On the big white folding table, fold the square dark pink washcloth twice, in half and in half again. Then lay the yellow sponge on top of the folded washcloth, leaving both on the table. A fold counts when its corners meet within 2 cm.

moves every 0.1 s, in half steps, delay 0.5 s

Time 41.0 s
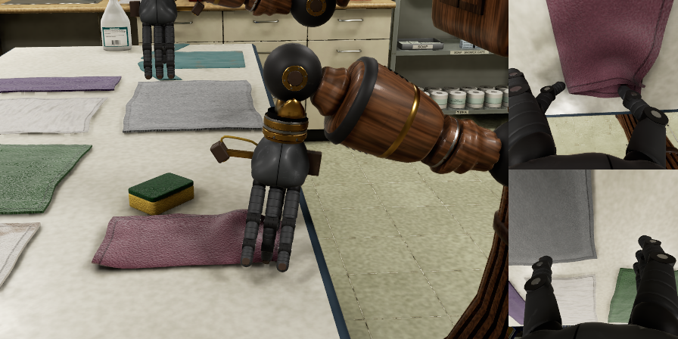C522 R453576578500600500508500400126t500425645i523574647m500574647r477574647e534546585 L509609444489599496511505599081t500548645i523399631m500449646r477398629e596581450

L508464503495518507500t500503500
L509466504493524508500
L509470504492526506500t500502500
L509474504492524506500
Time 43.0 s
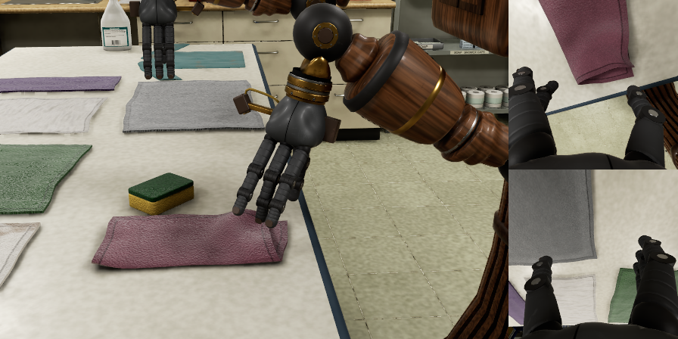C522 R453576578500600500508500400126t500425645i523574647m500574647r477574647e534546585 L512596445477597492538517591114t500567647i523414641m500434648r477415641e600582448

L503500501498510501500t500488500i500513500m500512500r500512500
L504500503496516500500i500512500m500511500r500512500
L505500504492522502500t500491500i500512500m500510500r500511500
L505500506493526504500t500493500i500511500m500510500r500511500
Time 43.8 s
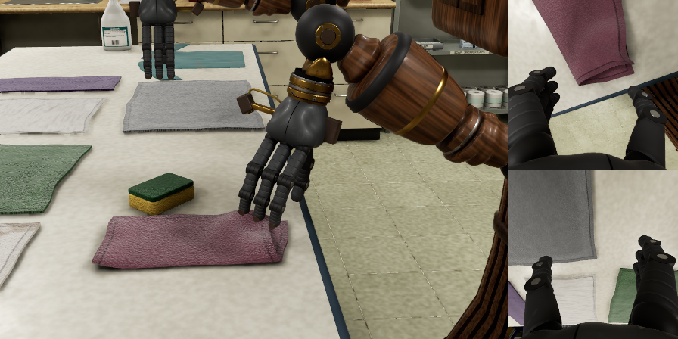C522 R453576578500600500508500400126t500425645i523574647m500574647r477574647e534546585 L512596445476597491546520586108t500564645i523439647m500438647r477439647e601582448

L507504505490532503500t500501499i500501500m500502499r500502500
L507504505491532505500t500499500i500501500m500500499
L509504504491532505500t500486499i500507500m500506500r500507500
L507504505491532505500t500497499i500499500m500499500r500500499
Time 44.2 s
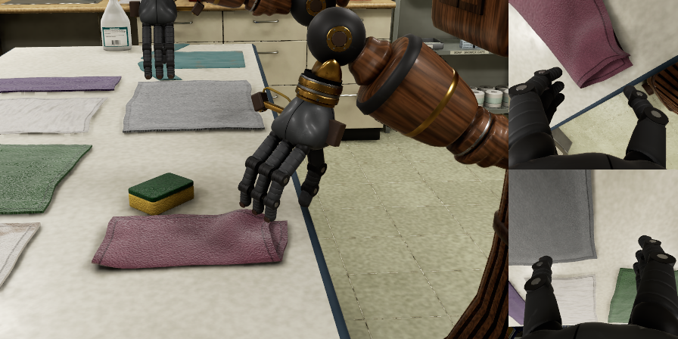C522 R453576578500600500508500400126t500425645i523574647m500574647r477574647e534546585 L513597446470595491564526572093t500557646i523447647m500446647r477446647e605583448

L507506505490534503500m500499500r500499500
L506506503490534503500m500498500
L506508503492532502500t500503500m500499500r500498500
L507508505493532504500
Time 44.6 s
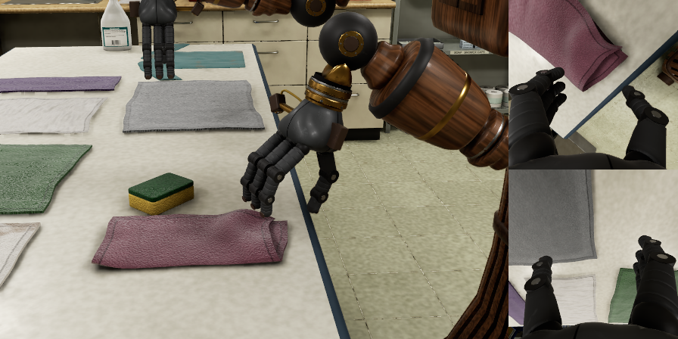C522 R453576578500600500508500400126t500425645i523574647m500574647r477574647e534546585 L515598448466594492579533552089t500556646i523449647m500448646r477449647e610583448

L506506503493530504500
L506506503494524501500
L504504503495516503500
L502502504496510502500
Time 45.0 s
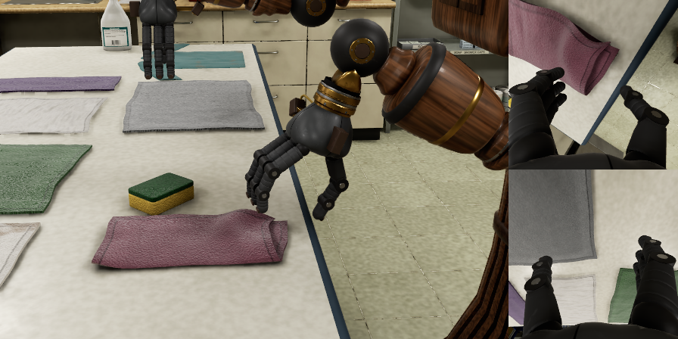C522 R453576578500600500508500400126t500425645i523574647m500574647r477574647e534546585 L516599449462592495588538528086t500552645i523449647m500449647r477449647e614583446

hold
hold
hold
L499504498502500495500t500499500
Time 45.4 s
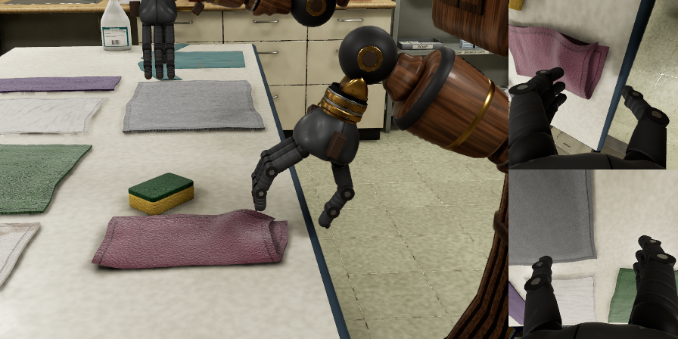C522 R453576578500600500508500400126t500425645i523574647m500574647r477574647e534546585 L517600449460591498591540508087t500553645i523449647m500449647r477449647e618583443

L496508497502500486500
L493516499501500477500
L491520500501500472500
L493524499501500472500
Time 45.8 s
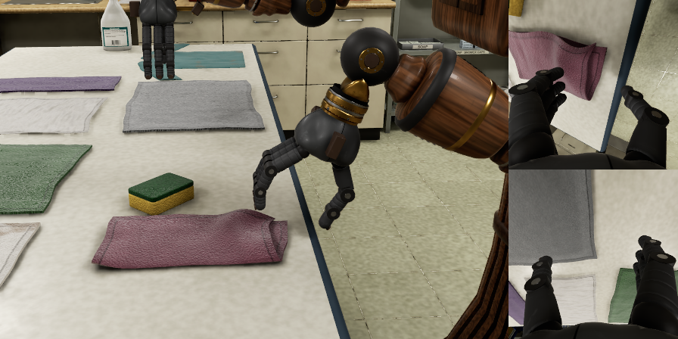C522 R453576578500600500508500400126t500425645i523574647m500574647r477574647e534546585 L517601450459591498591541505087t500553645i523449647m500449647r477449647e619583444

L496528500500500478500
L497530499501500488500
L500526500
L502516499
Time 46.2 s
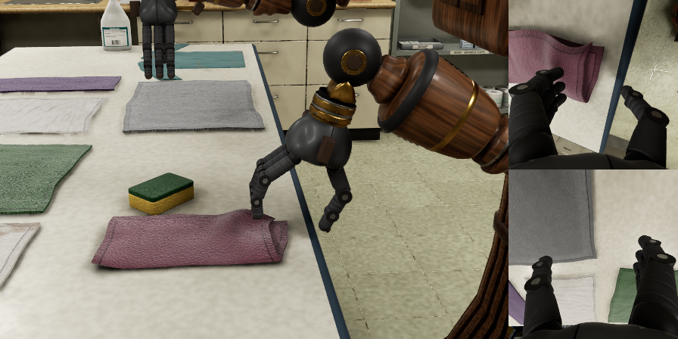C522 R453576578500600500508500400126t500425645i523574647m500574647r477574647e534546585 L516604449473596499596527505086t500553645i523449647m500449647r477449647e610583447

hold
L500502500499500498500i500501500m500501500r500501500
L500502500
hold
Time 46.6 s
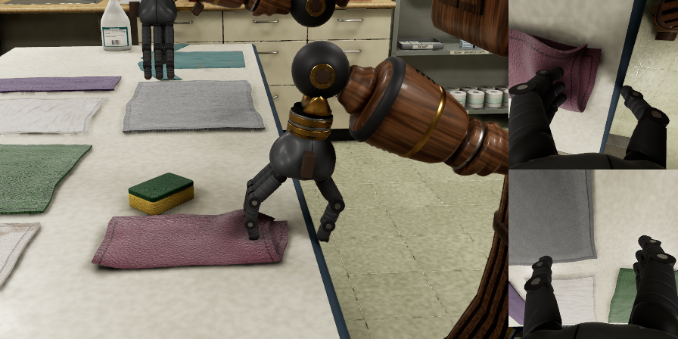C522 R453576578500600500508500400126t500425645i523574647m500574647r477574647e534546585 L516610449484599500599516505086t500553645i523449647m500449647r477449647e605583450

L502502499500500500500t500496500i500505500m500505500r500505500
L504502500499500503500t500495500r500506500
L507504501499500507500i500506500m500505500
L514504502500500509500t500501500i500506500m500506500r500506500
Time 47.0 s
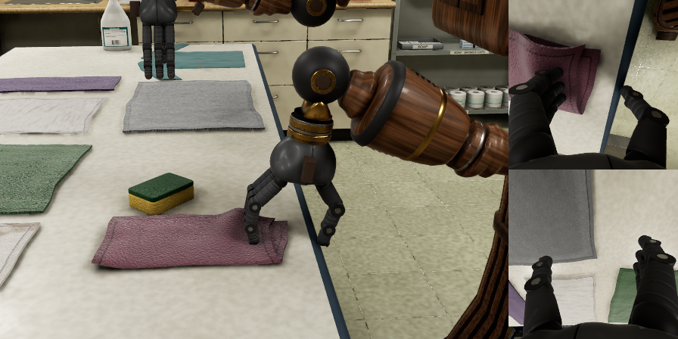C522 R453576578500600500508500400126t500425645i523574647m500574647r477574647e534546585 L516611449484599500599516505087t500553645i523448646m500448647r477448646e606584451

L521506501500500509500i500506500r500506500
L523508501498500514500t500503500i500506500m500505500r500506500
L523510501499498521500i500505500m500505500r500506500
L525510501499498525500i500506500m500505500r500506500
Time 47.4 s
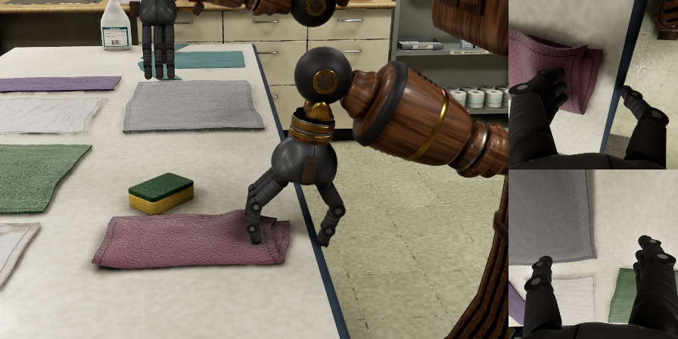C522 R453576578500600500508500400126t500425645i523574647m500574647r477574647e534546585 L516611449482598499598518505082t500551645i523451646m500451646r477451646e606584451

L525510501499500525500m500505500
L519508502499500521500i500505500m500505500r500505500
L513506503498500519500i500505500m500505500r500505500
L510506502498500519500i500505500m500505500r500505500
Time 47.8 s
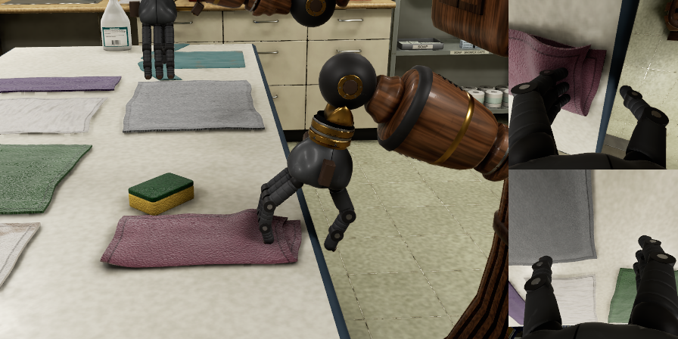C522 R453576578500600500508500400126t500425645i523574647m500574647r477574647e534546585 L520612450472596499596528505079t500552645i523455646m500455646r477456646e615584449

L510504502498500519500i500505500m500505500r500505500
L512504501500500518500i500505500m500505500r500505500
L512502501500500518500i500505500m500505500r500505500
L512502501498500519500i500505500m500505500r500505500
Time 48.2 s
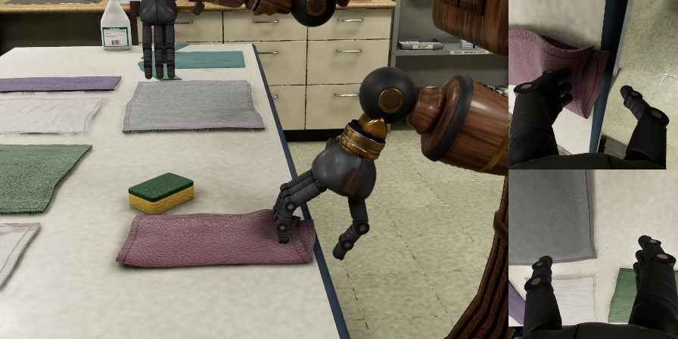C522 R453576578500600500508500400126t500425645i523574647m500574647r477574647e534546585 L524613450456590498589544505076t500553645i523459646m500459646r477460646e631583445

L510502502498500519500i500505500m500505500r500505500
L510500502500500518500i500505500m500505500r500505500
L509500500499500516500i500505500m500505500r500505500
L507500501499500516500i500505500m500505500r500505500
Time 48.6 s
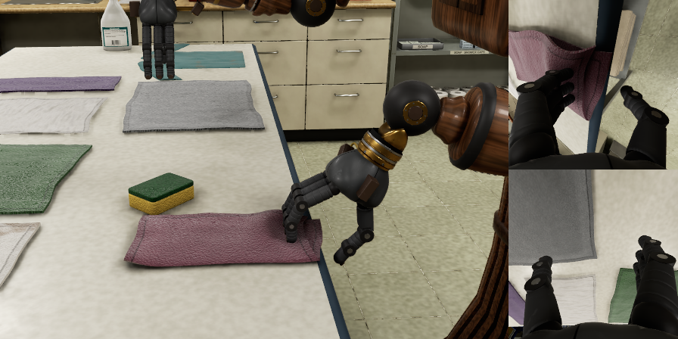C522 R453576578500600500508500400126t500425645i523574647m500574647r477574647e534546585 L525614450444583497583556505072t500553645i523463646m500463646r477463646e641580444

L507500501499500516500i500505500m500505500r500505500
L507498501498500514500i500505500m500505500r500505500
L505496502500500513500i500505500m500505500r500505500
L505496502500500513500i500505500m500505500r500505500
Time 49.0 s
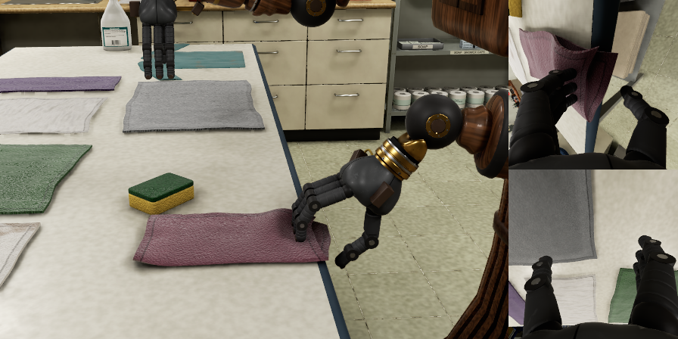C522 R453576578500600500508500400126t500425645i523574647m500574647r477574647e534546585 L527614450433574497574567505067t500553645i523468646m500468647r477468646e650577444

L504498500498500510500i500505500m500505500r500505500
L503496501499500507500i500505500m500505500r500505500
L503494501i500505500m500505500r500505500
L502494499500500500500i500505500m500505500r500505500
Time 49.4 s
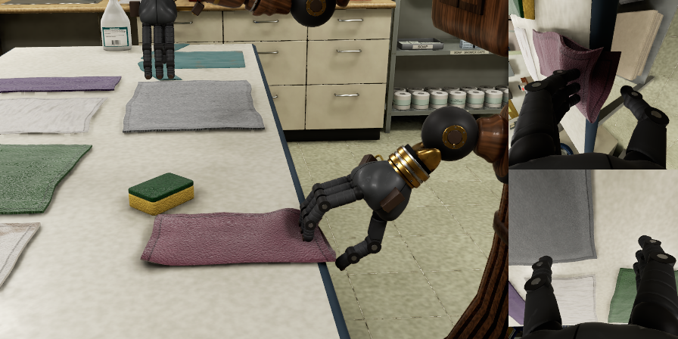C522 R453576578500600500508500400126t500425645i523574647m500574647r477574647e534546585 L528614451425566496566575504062t500553645i523473647m500473647r477473646e657574444

L500494500i500505500m500505500r500505500
L500494500i500505500m500505500r500505500
L500494500i500505500m500505500r500505500
L500496500i500505500m500505500r500505500
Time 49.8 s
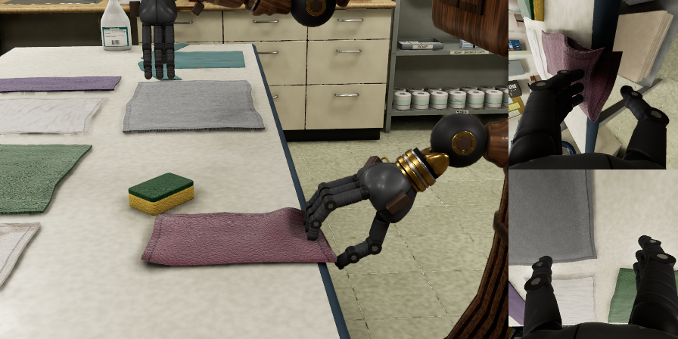C522 R453576578500600500508500400126t500425645i523574647m500574647r477574647e534546585 L529613451421561496561579504056t500553645i523478647m500478647r477478647e660573445

Li500505500m500505500r500505500
Li500505500m500505500r500505500
Li500505500m500505500r500505500
Li500505500m500505500r500505500
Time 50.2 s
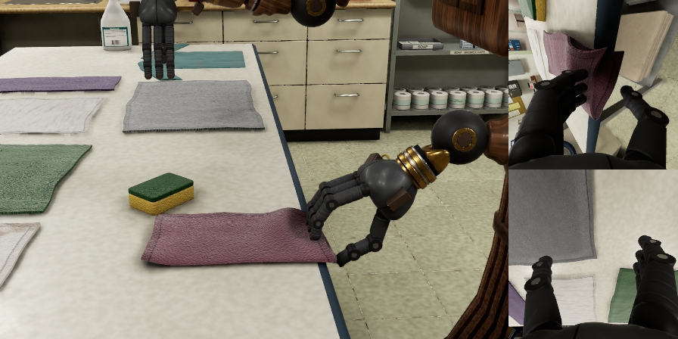C522 R453576578500600500508500400126t500425645i523574647m500574647r477574647e534546585 L529612451421561496561579504051t500553645i523484647m500484647r477484647e660573444

Li500505500m500506500r500506500
Li500506500m500506500r500506500
Li500506499m500506499r500506499
Li500507499m500507499r500507499
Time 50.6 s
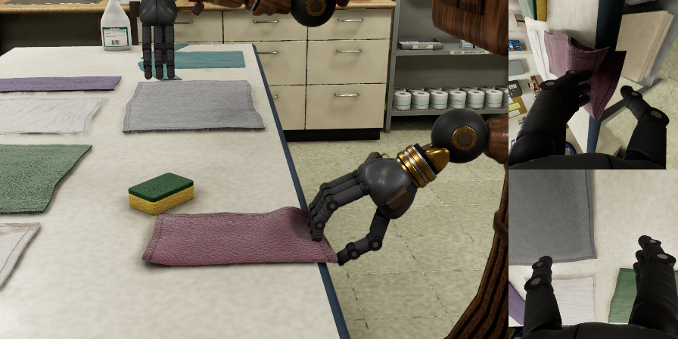C522 R453576578500600500508500400126t500425645i523574647m500574647r477574647e534546585 L529611451421561496561579504045t500553645i523490647m500490647r477489647e660573443

Lt500492500i500504498m500504498r500504498
Lt500496500i500502499m500502499r500502499
Lt500492500i500503500m500503500r500504500
Lt500494500
Li500503500m500503500r500504500
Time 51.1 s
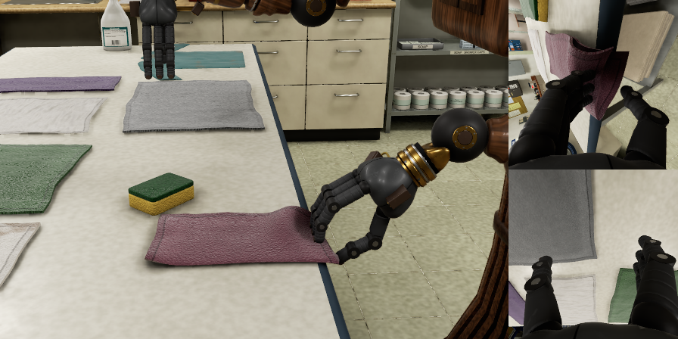C522 R453576578500600500508500400126t500425645i523574647m500574647r477574647e534546585 L529611451421561496561579504040t500553645i523495647m500495647r477494647e660572443

Lt500495500
Lt500495500
Lt500495500
L499504498500500500500t500495500
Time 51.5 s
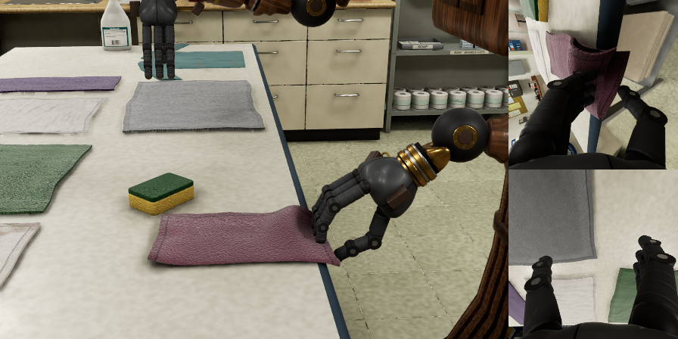C522 R453576578500600500508500400126t500425645i523574647m500574647r477574647e534546585 L529611451421561496561579504032t500547645i523497647m500497647r477497647e660572443

L499506498500500504500t500495500
L499508498500500509500t500495500
L497508499500500518500t500495500
L497510499499500525500t500495500
L496510497498498526500t500495500
L495510498498498526500t500495500
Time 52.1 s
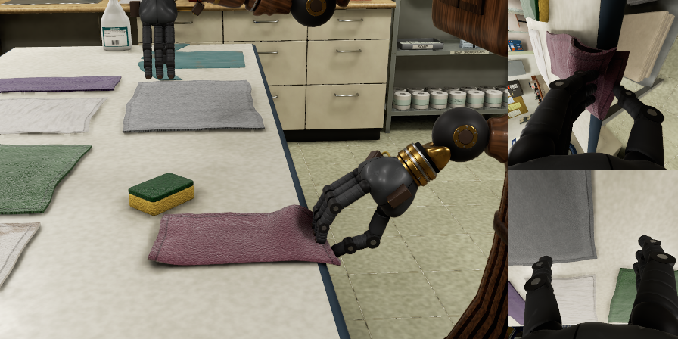C522 R453576578500600500508500400126t500425645i523574647m500574647r477574647e534546585 L529611451421561496561580504024t500540645i523498647m500498647r477498648e660572443

L493510499499500521500t500495500
L490510498500502513500t500488498i500507497m500505498r500506497
Lt500476493i500513493m500512494r500513493
Lt500466487i500518490m500516491r500518490
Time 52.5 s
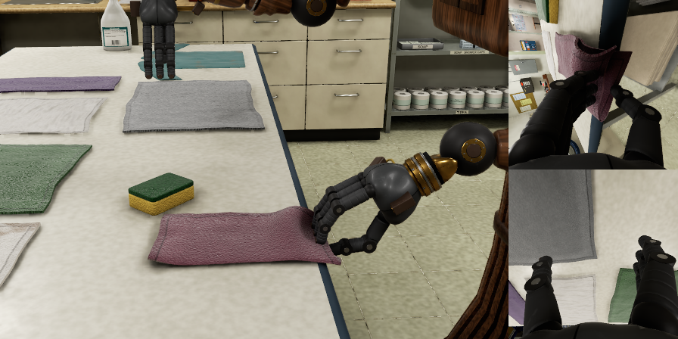C522 R453576578500600500508500400126t500425645i523574647m500574647r477574647e534546585 L529611451413550496550587503019t500536645i523499647m500499647r477499647e664571446

Lr500517491
Lt500472489
L489508497501500502500
hold
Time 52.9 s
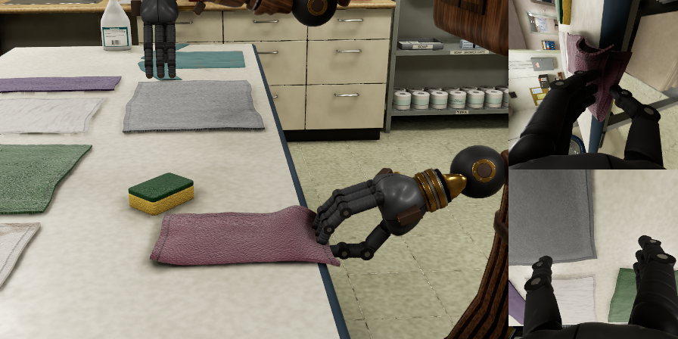C522 R454576578500600500508500400126t500425645i523574647m500574647r477574647e534546585 L529612451407537495537593502016t500534645i523498647m500500646r477499647e666571450

L495510498502500499500t500478492i500507495m500506496r500508495
L502514499500500496500t500496499i500483502m500482503r500484502
L508516498501500493500t500518502i500463503m500463503r500465502
L509510500503500492500t500525502i500458502m500459502r500460502
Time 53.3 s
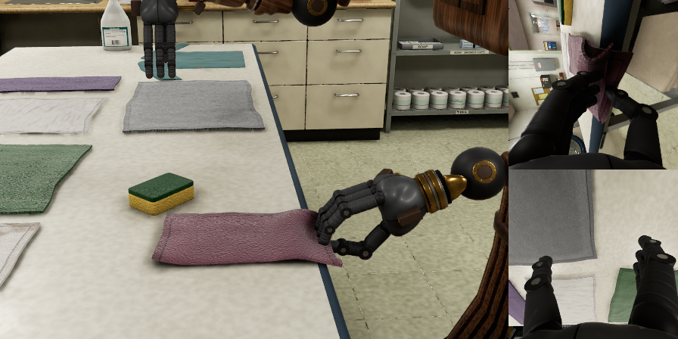C522 R454576578500600500508500400126t500425645i523574647m500574647r477574647e534546585 L529611451407536495536593502006t500527643i523503645m500503645r477502645e667571450

L507496501502500495500t500529502i500461500m500463500r500464500
L509492500502500495500t500517500i500475498m500476498r500476498
L509494500501500493500t500507500i500488499m500488499r500488499
L507496501499500494500t500501500
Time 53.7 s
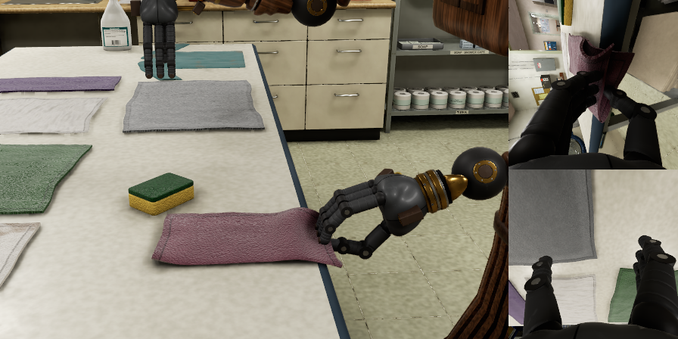C522 R453576578500600500508500400126t500425645i523574647m500574647r477574647e534546585 L530612451407537495537593502006t500524643i523501645m500500645r477499646e667571450

L505498502499500494500m500499500
L504498500501500493500
L504498500
L507498501
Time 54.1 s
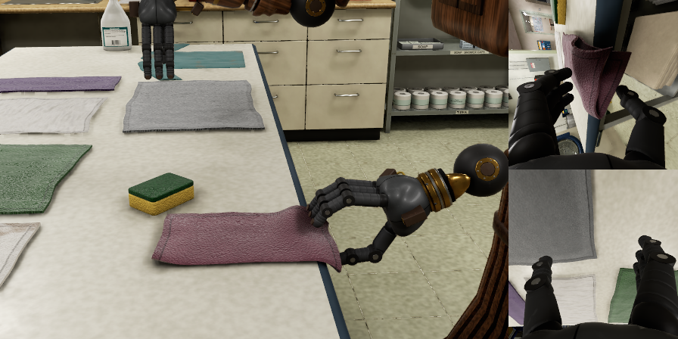C522 R453576578500600500508500400126t500425645i523574647m500574647r477574647e534546585 L532613451409541495541591503073t500548645i523457647m500457647r477458647e668569448

L507500501
hold
L501502502
L500504500
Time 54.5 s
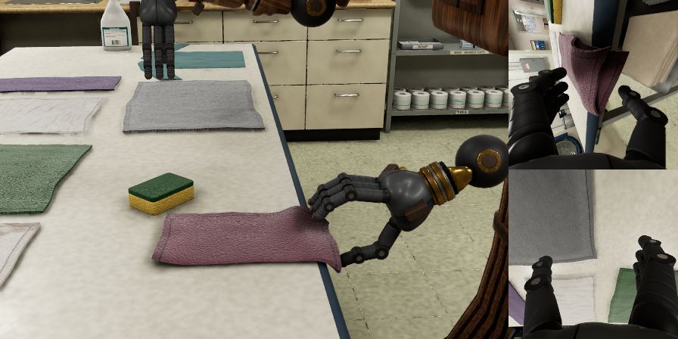C522 R453576578500600500508500400126t500425645i523574647m500574647r477574647e534546585 L533612451411546495546589503078t500549645i523452647m500453647r477453647e669569447

L502504499
L502504499
hold
L498504501
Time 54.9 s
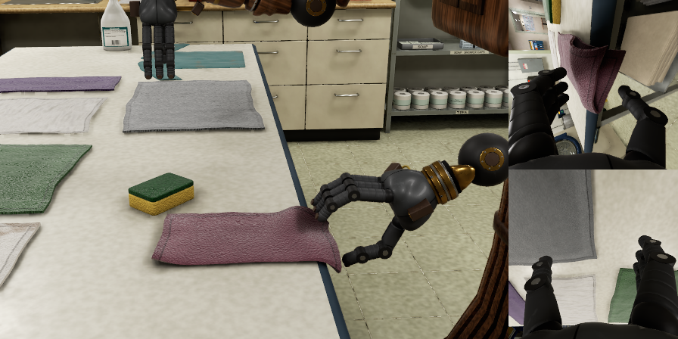C522 R453576578500600500508500400126t500425645i523574647m500574647r477574647e534546585 L534612451412547495546588503078t500549645i523452647m500453647r477453647e669568446

L498504501
L497504499
L497504499
L498504501
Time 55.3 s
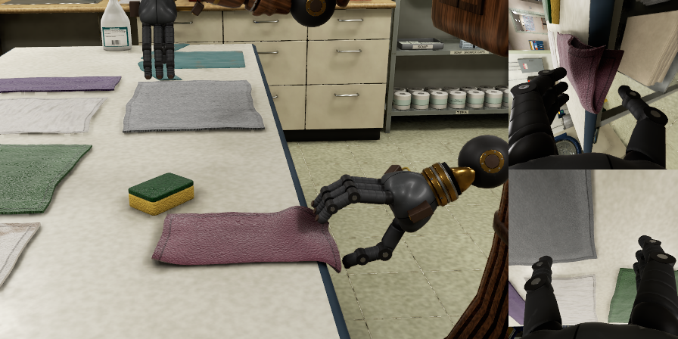C522 R453576578500600500508500400126t500425645i523574647m500574647r477574647e534546585 L534613451412547495546589503078t500549645i523452647m500453647r477453647e669568447

L498502501
hold
hold
hold
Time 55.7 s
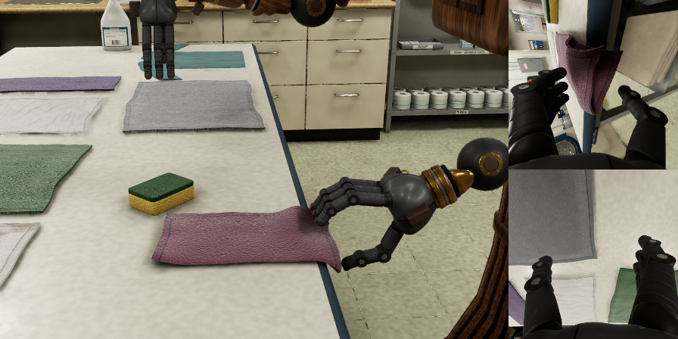C522 R453576578500600500508500400126t500425645i523574647m500574647r477574647e534546585 L534614451412547495546588503078t500549645i523452647m500453647r477453647e669569448

L490500498
L479498498
L470498498
L468500499
L472500499
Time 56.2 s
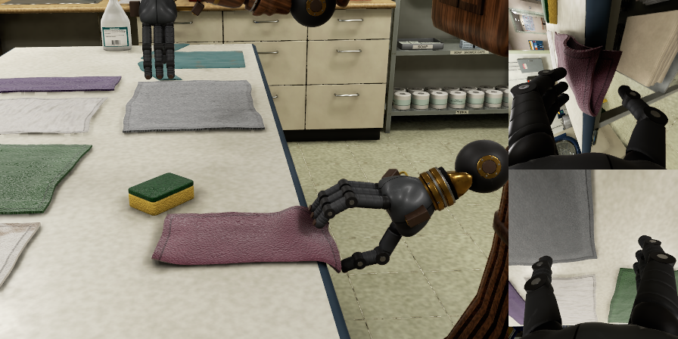C522 R453576578500600500508500400126t500425645i523574647m500574647r477574647e534546585 L533615451412547495546588503078t500549645i523452647m500453647r477453647e669569448

L479500498
L488500499
hold
hold
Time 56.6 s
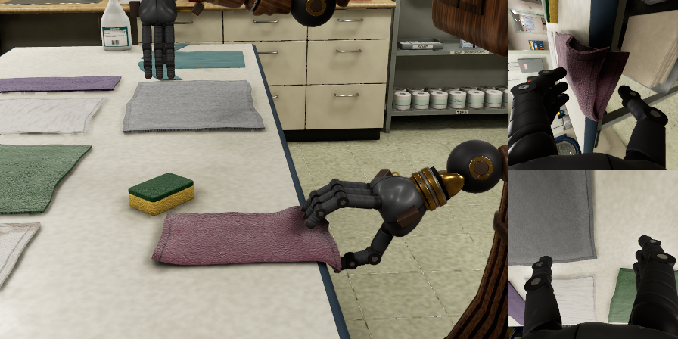C522 R453576578500600500508500400126t500425645i523574647m500574647r477574647e534546585 L529615451412547495546589503078t500549645i523452647m500453647r477453647e665572449

hold
L506492499t500495500i500504500m500504500r500504500
L511486499i500505500m500505500
L512482501t500495500i500505500r500504500
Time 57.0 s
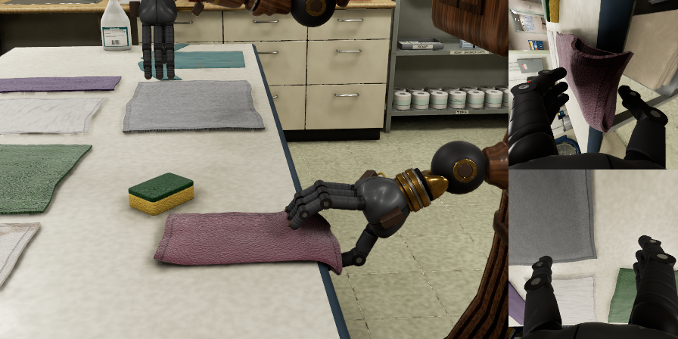C522 R453576578500600500508500400126t500425645i523574647m500574647r477574647e534546585 L524615450412547495546588503078t500549645i523452647m500453647r477453647e661574450

L510478502i500505500m500505500r500505500
L507478501501500497500t500496500i500505500m500505500r500505500
L504480500499500494500t500496500i500505500m500505500r500505500
L500484500499500494500t500495500i500505500m500505500r500505500
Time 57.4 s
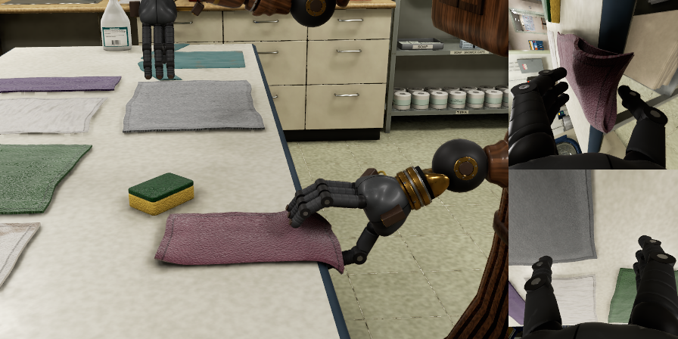C522 R453576578500600500508500400126t500425645i523574647m500574647r477574647e534546585 L525614450412547495547588503076t500548645i523454647m500454647r477454647e661574449

L498488501501500493500t500495500i500505500m500505500r500505500
L498490501501500493500t500495500i500505500m500505500r500505500
L499492498501500493500t500495500i500505500m500505500r500505500
L499496498501500493500t500495500i500505500m500505500r500505500
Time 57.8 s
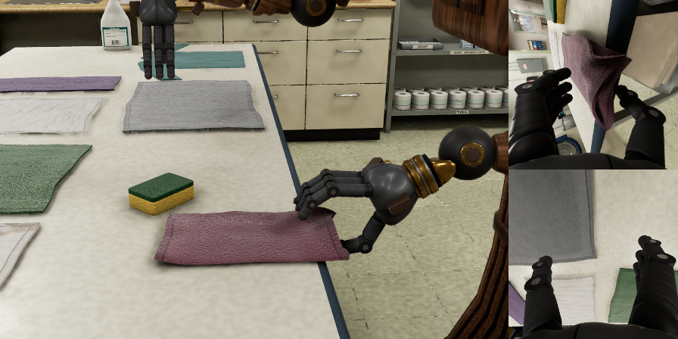C522 R453576578500600500508500400126t500425645i523574647m500574647r477574647e534546585 L527609451412548496548588503066t500544645i523460647m500460647r477460647e663572446

L498500501501500493500t500495500i500505500m500505500r500505500
L498502501499500494500t500495500i500505500m500505500r500506500
L500502500499500494500t500495500i500505500m500505500r500506500
L500502500501500493500t500495500i500505500m500506500r500506500
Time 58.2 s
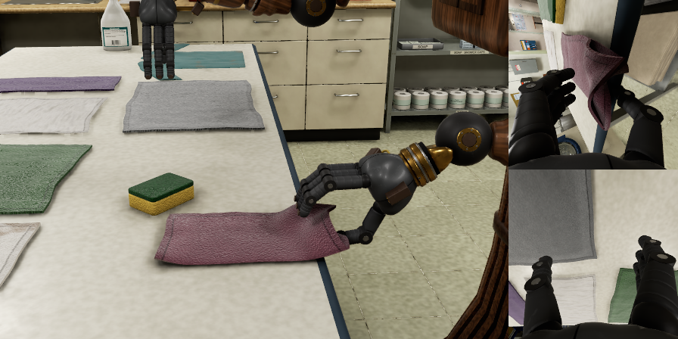C522 R453576578500600500508500400126t500425645i523574647m500574647r477574647e534546585 L527607451415553496552585503056t500539645i523465647m500465647r477465647e662572444

L500502500501500493500t500495500i500505500m500506500r500506500
L500502500501500493500t500495500i500505500m500506500r500506500
L500502500501500493500t500495500i500505500m500506500r500506500
L500502500501500493500t500495500i500505500m500506500r500506500
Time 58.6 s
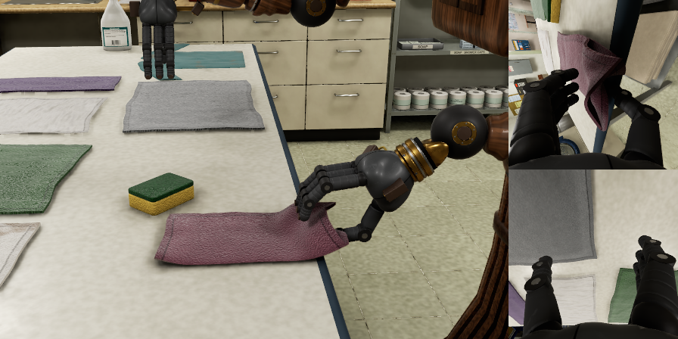C522 R453576578500600500508500400126t500425645i523574647m500574647r477574647e534546585 L527607451418557495557582503046t500534645i523470647m500471647r477471647e660572443

L503504501t500495500i500505500m500506500r500506500
L504504500501500497500t500495500i500505500m500506500r500506500
L504504500499500498500t500494500i500505500m500506500r500506500
L504504500t500494500i500505500m500507500r500506500
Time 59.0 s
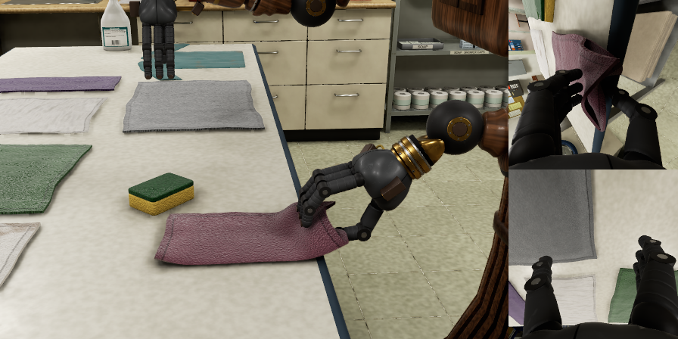C522 R453576578500600500508500400126t500425645i523574647m500574647r477574647e534546585 L527608451421561496561579504034t500529645i523476647m500477647r477477647e658573442

L504506500t500494499i500505500m500507499r500506499
L504504500t500498499i500505500m500506499r500507499
L504504500i500506500m500504498r500507499
Li500506500
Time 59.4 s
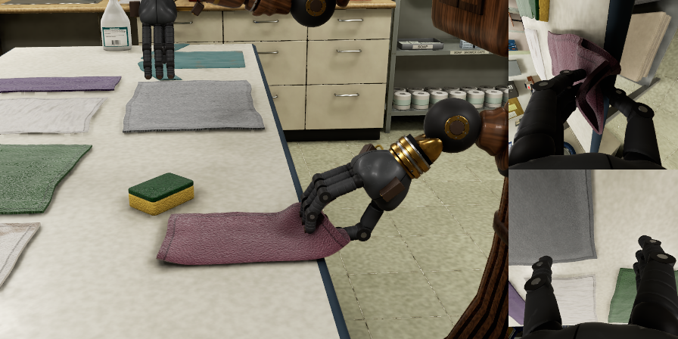C522 R453576578500600500508500400126t500425645i523574647m500574647r477574647e534546585 L527609451423564496564577504025t500525645i523481647m500482647r477484647e657573442

Li500506499r500507499
Lt500498499i500507499r500502499
Li500507499
hold
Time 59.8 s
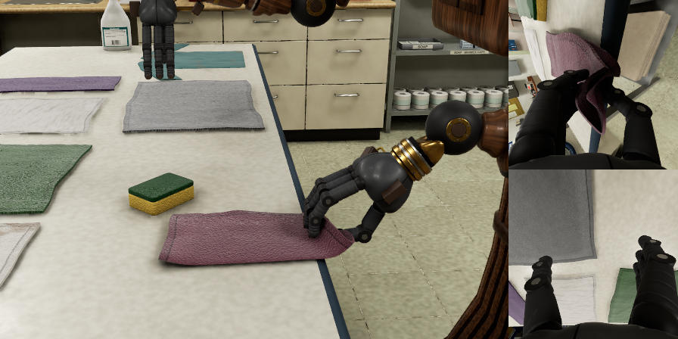C522 R453576578500600500508500400126t500425645i523574647m500574647r477574647e534546585 L528610451423564496564577504023t500524646i523486647m500483648r477488647e658573443

Li500502499r500504499
Lt500489496i500505497m500507497r500508497
L500504500500500500500t500493498i500499499m500501499r500502499
L500506500500500504500t500507500i500482501m500486501r500484501
L500510500499500507500t500521500i500467500m500473500r500471500
L500508500499500507500t500524500i500470500r500466499
L498506501500500509500i500477499m500478499
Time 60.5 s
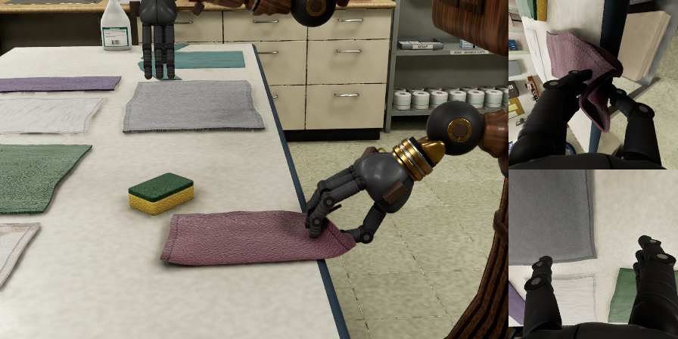C522 R453576578500600500508500400126t500425645i523574647m500574647r477574647e534546585 L528610451423564496563577504025t500526646i523491648m500484647r477488648e658573443

L498504501500500509500i500487499m500488499
L497504499499500507500m500494499r500495499
L497506499499500507500
L498506501500500509500
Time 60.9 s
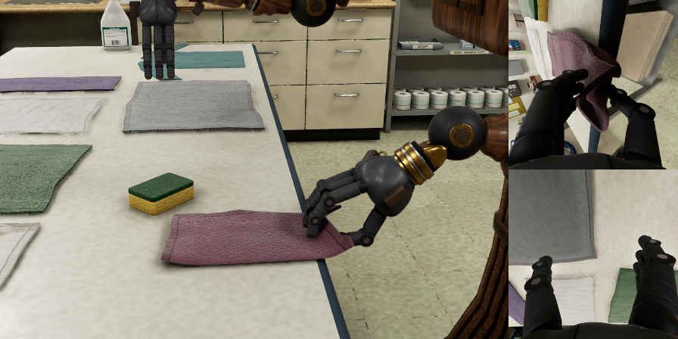C522 R453576578500600500508500400126t500425645i523574647m500574647r477574647e534546585 L528611451421561496561579504038t500530645i523478648m500474648r477478648e659573444

L498504501500500509500
L497504499499500507500
L496506500499500507500
L496506500500500509500
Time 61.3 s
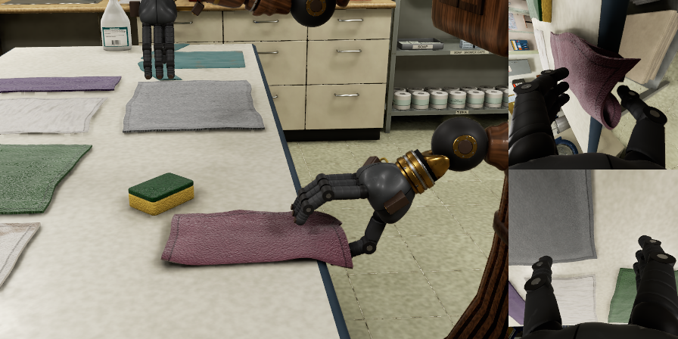C522 R453576578500600500508500400126t500425645i523574647m500574647r477574647e534546585 L527612451418557496556583504076t500548645i523455647m500454647r477453647e661573446

L495504498500500509500
L495504498500500509500
L496504500499500507500
L496506500498500505500
